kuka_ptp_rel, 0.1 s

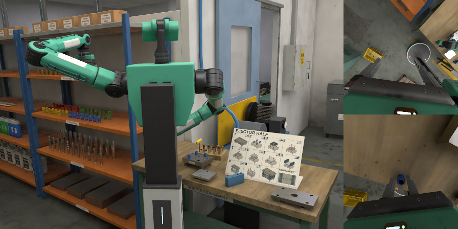R joints 63 7 -119 94 -123 63 103, 373 43 33, 0 0 -100, -3 -100 0, 33. L joints 41 123 -18 120 125 -100 17, 301 505 642, 0 0 -100, 0 -100 0, 110. Torso joints 868. Base. Camera -1424 -196 773, 97 11 -22, 10 -99 -4

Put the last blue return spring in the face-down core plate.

R: PTP_REL {A1 -0.04, A2 -0.06, A3 0.01, A4 -0.14, A5 0.02, A6 -0.03, A7 -0.06}
